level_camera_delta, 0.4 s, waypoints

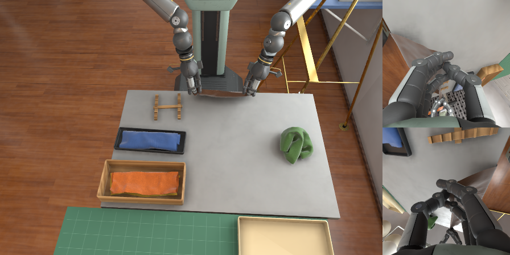R -19 971 823, 18 92 -34, 5 33 94, 0, tips 0 -1 143, 23 -8 143, 0 12 150, -23 -5 143. L 222 974 808, -32 89 -31, -5 -35 -94, 0, tips 0 2 143, 23 3 143, 0 -10 150, -23 7 143. Base. Camera 1870, -3 84 54, 100 4 0

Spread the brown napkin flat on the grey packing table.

R498513450503500499500t500512493i500500500m500482492r500500500 L498512450499500500501t500487493i500500499m500518493r500501500 B499501499
